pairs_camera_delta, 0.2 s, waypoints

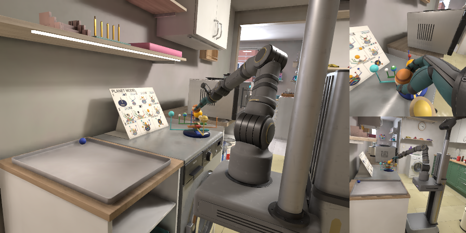R 125 -47 1196, -71 62 33, 30 -16 94, 40, tips 12 13 104, 18 65 105, 3 65 105. Base. Camera 348, 5 -98 -18

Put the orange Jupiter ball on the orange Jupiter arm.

position x=+30 y=-4 z=+30 grip=-15 thumb thumb_x=+1 thumb_y=+12 thumb_z=-2 index index_x=-1 index_y=-7 index_z=-1 middle middle_x=+0 middle_y=-4 middle_z=-1 | base forward=+0 left=-1 turn_left=+0.0
